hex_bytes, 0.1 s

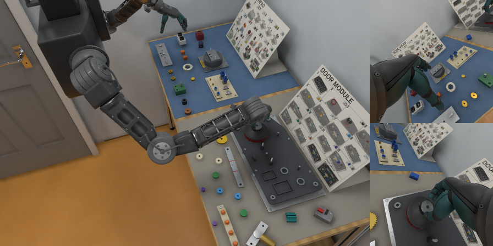R 229 987 801, 0 100 0, 56 0 83, 42, tips 15 20 124, 23 77 125, 6 77 125, -10 40 65. L -124 843 1307, 0 100 0, -100 0 -8, 96, tips 15 12 123, 21 -106 124, 4 -106 125, -13 -107 122. Base. Camera 1097, -6 77 64, 100 8 0

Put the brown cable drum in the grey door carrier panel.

8507FD75080080080095E80077D81780882F80D8058328098007F4810800800800800800800000800800800800800800800800800800800800800800800
